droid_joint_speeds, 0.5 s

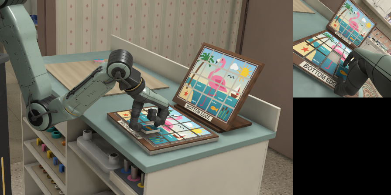R joints 93 16 119 32 -109 -39, 167 -473 37, 0 0 -100, 80 -60 0, 27, tips 23 25 129, 22 87 131, 8 54 76, -14 52 67. Torso joints 580. Base. Camera -1005 -925 611, 87 35 -35, 39 -92 7

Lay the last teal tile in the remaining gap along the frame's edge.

[0.00, -0.04, -0.04, 0.00, 0.06, -0.06, 0.90, -0.002, 0.000, 0.000, 0.000, 0.000, 0.000, 0.000, 0.000, 0.000, 0.000, 0.000, 0.000, 0.000, 0.000, 0.000, 0.000]
